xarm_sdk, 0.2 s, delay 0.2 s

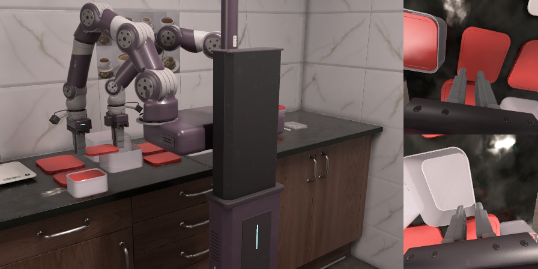R 388 172 960, 0 0 -100, -100 -1 0, 20. L 388 325 961, 1 -1 -100, 100 0 1, 20. Base. Camera -1079 869 1411, 78 -58 -25, -60 -80 0
right.set_servo_cartesian([387.6, 172.0, 959.6, 179.7, 0.1, -89.4])
right.set_gripper_position(180)
left.set_servo_cartesian([387.8, 324.6, 960.8, 179.4, 0.6, 90.1])
left.set_gripper_position(180)
base.move(0.0, 0.0, 0.0)

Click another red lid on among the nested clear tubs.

right.set_servo_cartesian([362.0, 202.7, 971.4, 180.0, 1.5, -89.0])
right.set_gripper_position(179)
left.set_servo_cartesian([360.9, 341.5, 969.4, 179.7, 1.7, 90.3])
base.move(0.0, -0.2, 0.0)
